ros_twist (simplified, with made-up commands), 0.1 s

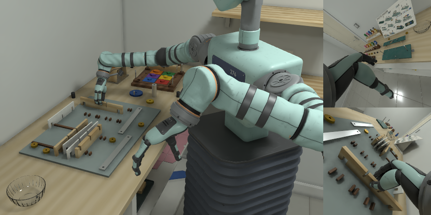R 370 -591 51, 1 1 -100, 70 72 1, 7, tips 13 29 105, 17 50 105, 4 49 106. L 484 315 361, 0 0 -100, -100 0 0, 81, tips 13 10 103, 18 -89 104, 3 -90 105. Base. Camera 738 865 828, -38 -79 -48, -91 42 2

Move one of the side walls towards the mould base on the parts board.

right_twist: {linear: {x: 0.000, y: 0.000, z: 0.000}, angular: {x: 0.00, y: 0.00, z: 0.00}}
right_gripper: {position: 0.011}
right_thumb: {thumb_x: 0.000, thumb_y: -0.023, thumb_z: 0.004}
right_index: {index_x: 0.000, index_y: 0.000, index_z: 0.000}
right_middle: {middle_x: 0.000, middle_y: 0.014, middle_z: 0.002}
left_twist: {linear: {x: 0.000, y: 0.000, z: 0.000}, angular: {x: 0.00, y: 0.00, z: 0.00}}
left_gripper: {position: 0.081}
left_thumb: {thumb_x: 0.000, thumb_y: 0.000, thumb_z: 0.000}
left_index: {index_x: 0.000, index_y: 0.000, index_z: 0.000}
left_middle: {middle_x: 0.000, middle_y: 0.000, middle_z: 0.000}
cmd_vel: {linear: {x: 0.000, y: 0.000}, angular: {z: 0.00}}
